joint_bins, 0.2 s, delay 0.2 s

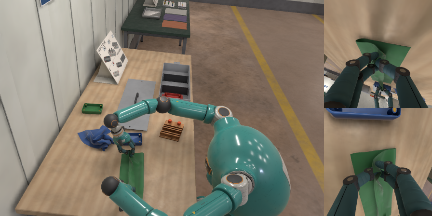R joints 125 35 -86 50 116 -108 -143, 565 -77 42, -40 -4 -91, -91 -11 41, 0, tips 0 -5 144, 12 2 145, -12 2 146. L joints 110 74 -76 87 -51 81 40, 528 178 38, -24 -49 -84, 96 1 -28, 0, tips 0 -1 143, 12 -6 149, -12 5 143. Torso joints 336. Base. Camera 421 941 1087, 0 -81 -58, -99 -6 8

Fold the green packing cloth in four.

128 128 128 128 128 128 128 0 128 128 128 128 128 128 128 128 128 129 131 129 135 123 122 129 135 128 143 127 128 119 127 128 114 127 128 128 128 128
